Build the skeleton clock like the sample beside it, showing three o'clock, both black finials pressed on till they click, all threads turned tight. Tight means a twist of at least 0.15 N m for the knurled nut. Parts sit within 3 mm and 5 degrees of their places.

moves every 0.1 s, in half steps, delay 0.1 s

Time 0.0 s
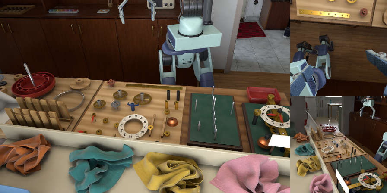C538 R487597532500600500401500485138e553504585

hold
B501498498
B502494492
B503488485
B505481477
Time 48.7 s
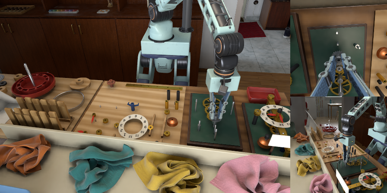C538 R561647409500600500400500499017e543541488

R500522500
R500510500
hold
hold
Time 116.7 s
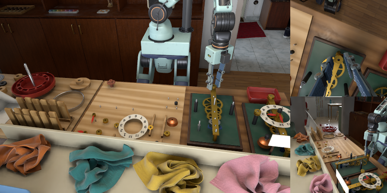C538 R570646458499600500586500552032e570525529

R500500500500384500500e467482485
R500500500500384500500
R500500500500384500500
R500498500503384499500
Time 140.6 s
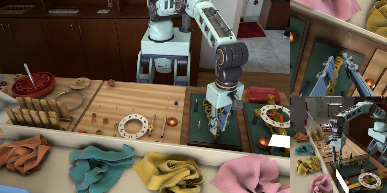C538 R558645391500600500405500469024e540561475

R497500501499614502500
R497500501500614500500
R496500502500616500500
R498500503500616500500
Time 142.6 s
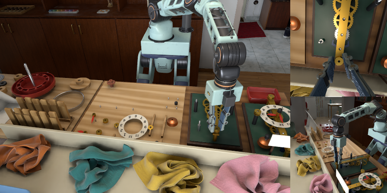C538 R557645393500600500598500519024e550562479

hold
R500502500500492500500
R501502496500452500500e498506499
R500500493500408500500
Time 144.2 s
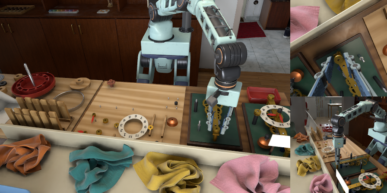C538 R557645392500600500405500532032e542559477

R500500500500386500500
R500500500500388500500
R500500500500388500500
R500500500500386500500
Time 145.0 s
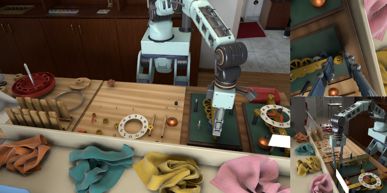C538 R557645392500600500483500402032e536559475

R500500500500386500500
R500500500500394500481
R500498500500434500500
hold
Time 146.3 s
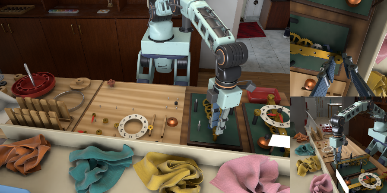C538 R557645392500600501519501402022e534559475

R500500500500614500500
R500500500500614500500
R500500500500612500500e520500506
R500500500500612500500
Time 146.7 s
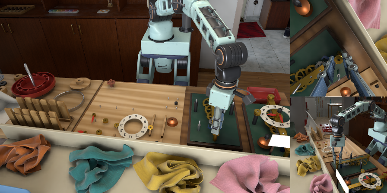C538 R557645392500600501438501422022e536559475

R500500500499612502500
R500500500499614502500
R500500500500614500500
R500500500500612500500
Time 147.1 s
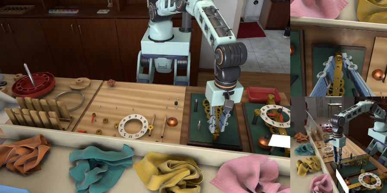C538 R557645392500600500400500496022e540559476

R500500500500614500500
R500500500500616500500
R500500500500612500500
R500500500500614500500
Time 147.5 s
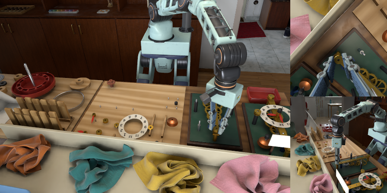C538 R557645392500600500432500573022e543560477

R500500500500614500500
R500500500500612500500
R500500500500614500500
R500500500500612500500
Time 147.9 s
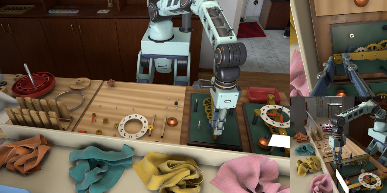C538 R557645392500600500512500599022e546561477

R500500500500612500500
R500500500500614500500
R500500500500614500500e516512501
R500500500500606500500
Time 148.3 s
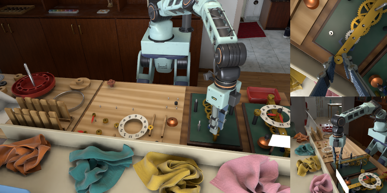C538 R557645392500600500577500564022e548562478

R500500500500564500500
R500500500500522500500
hold
hold
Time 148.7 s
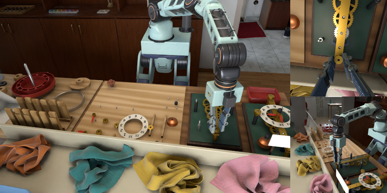C538 R557645392500600500598500519022e550563478

R500500500500500500510
hold
hold
hold
R500500500500492500500
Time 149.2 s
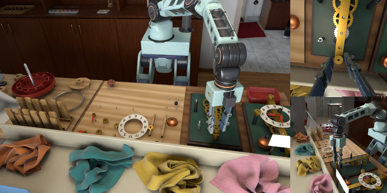C538 R557645392500600500598500519033e550563478

R500500500500452500500
R500500500500410500500
R500500500500392500500
R500500500500388500500
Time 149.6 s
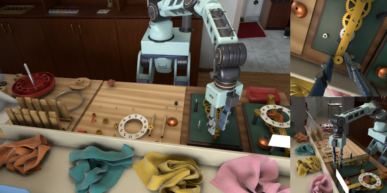C538 R557646392500600500586500552033e549563478

R500500500500386500500
R498500499500386500500
R500500500500388500500
R500500500500386500500
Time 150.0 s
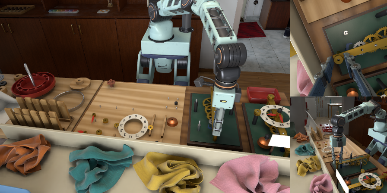C538 R557646392500600500517500599032e546561477

R500500500500386500500
R500500500500388500500
R500500500500388500500e494498498
R500500500500388500500
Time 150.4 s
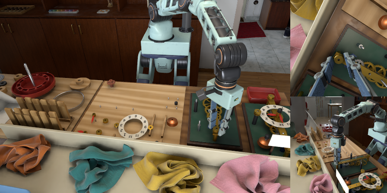C538 R557646392500600500436500577033e543560477

R500500500500388500500
R498500499500386500500
R500500500500386500500
R502500501500386500500
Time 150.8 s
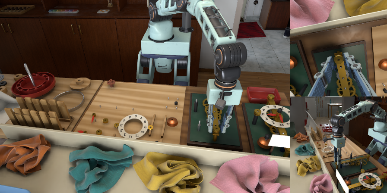C538 R557646392500600500400500502033e541560476

R500500500500388500500
R498500499500388500500
R500500500500388500500
R500498500500388500500
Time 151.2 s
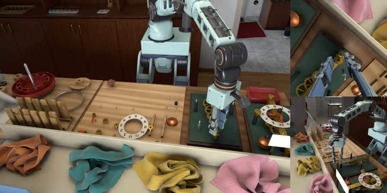C538 R557646392500600500434501425033e537559475

R500500500500386500500
R500500500500386500500
R500500500500386500500
R500500500500394500481
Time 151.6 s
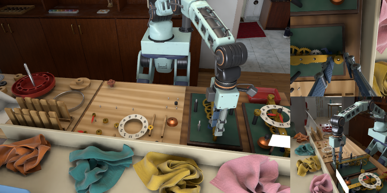C538 R557646392500600501514501401033e534559475

R500500500500436500500
R500500500500478500500
hold
hold
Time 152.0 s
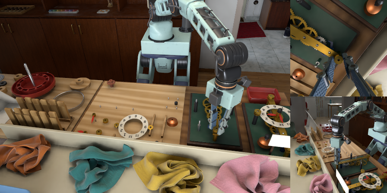C538 R557645392500600501560500420024e533560474

hold
hold
hold
R500500500500548500500
R500500500500596500500
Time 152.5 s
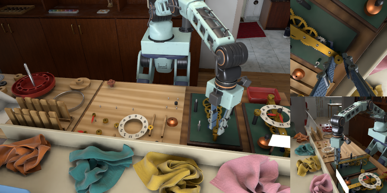C538 R557645392500600501560500420024e533560474

R500500500500610500500
R500500500499612502500
R500500500499614502500
R500500500500614500500e520500506
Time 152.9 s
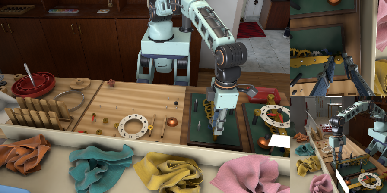C538 R557646392501600501497501400024e535559475

R500500500500614500500
R500500500500614500500
R500500500500612500500
R500500500500612500500
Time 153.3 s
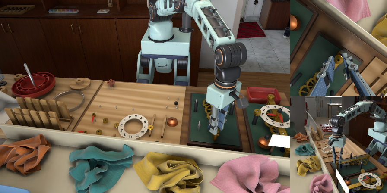C538 R557646392501600500422501438024e539559476

R500500500500614500500
R500500500500614500500
R500500500500612500500
R500500500500612500500
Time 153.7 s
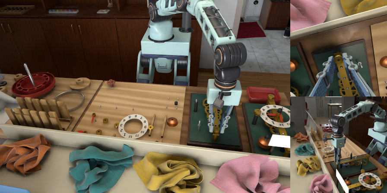C538 R557646392500600500404500529024e542560477

R500500500500614500500
R502500501500614500500
R502500501500612500500
R500500500500614500500
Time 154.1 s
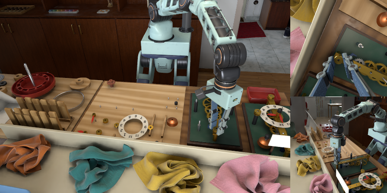C538 R557646392500600500459500591024e544560477

R501500498500614500500
R501500498500612500500
R501500498500614500500
R501500498500614500500e518512502
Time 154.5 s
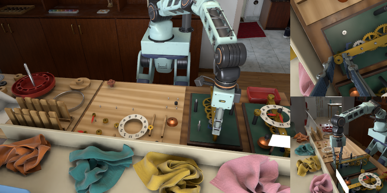C538 R557646392500600500543500590024e547562478

R501500498500614500500
R501500498500604500500
R501500498500566500500
hold
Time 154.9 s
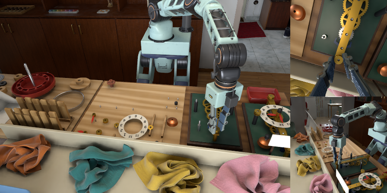C538 R557646392500600500596500529024e550564478

hold
hold
R501500498500500500510
R501500498500500500508
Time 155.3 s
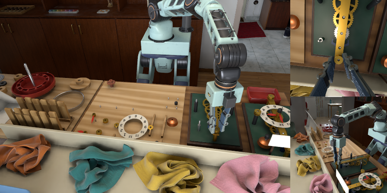C538 R557646392500600500598500519024e550564478

hold
hold
R499500502500474500500
R499500502500428500500
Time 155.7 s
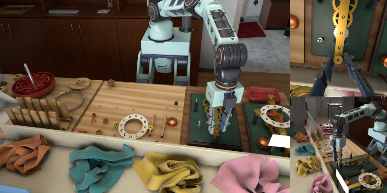C538 R557646392500600500598500521032e550564478

R500500500500398500500
R498500499500388500500
R500498500500388500500
R500498500500388500500
